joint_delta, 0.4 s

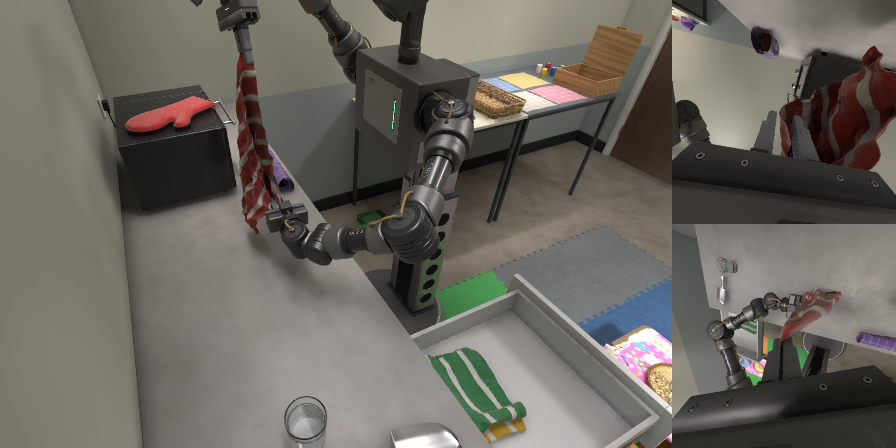R joints 146 -4 -147 55 36 80 -135, 540 45 1456, 0 41 -91, 34 -86 -38, 2. L joints 73 44 -106 97 10 39 68, 512 72 1055, -5 -100 -5, 100 -5 0, 22. Torso joints 806. Camera 767 1015 1739, -33 -70 -63, -90 43 0

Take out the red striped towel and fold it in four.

R500500500500500500499498 L500500500500500500500492
